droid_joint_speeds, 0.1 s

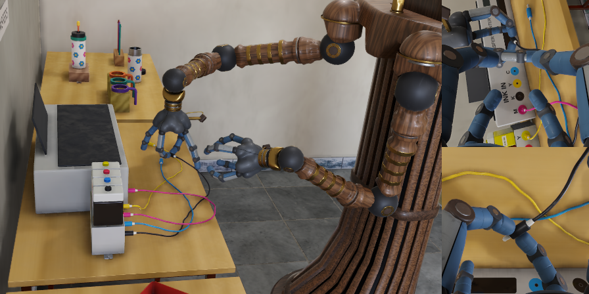R joints 43 75 -88 96 75 -93 12, 712 -205 71, 0 0 -100, 76 65 0, 8, tips 0 -14 163, 117 0 177, 0 14 163, -115 0 177. L joints 46 -15 -55 132 38 -67 1, 593 -64 124, 63 -73 -28, -66 -31 -68, 65, tips 0 43 179, 43 0 179, 0 -42 179, -42 0 179. Torso joints 340. Base. Camera 1213 1594 959, -33 -85 -41, -94 32 9

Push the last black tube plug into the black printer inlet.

[0.00, 0.00, 0.00, 0.00, 0.00, 0.00, 0.00, 1.00, 0.000, 0.000, 0.000, 0.000, 0.000, 0.000, 0.000, 0.000, 0.000, 0.000, 0.000, 0.000, 0.01, 0.10, -0.12, -0.11, -0.04, 0.12, 0.09, 0.67, 0.000, -0.011, 0.000, -0.017, 0.000, -0.001, 0.000, 0.012, -0.001, 0.012, 0.000, -0.001, 0.000, 0.000, 0.000, 0.00]
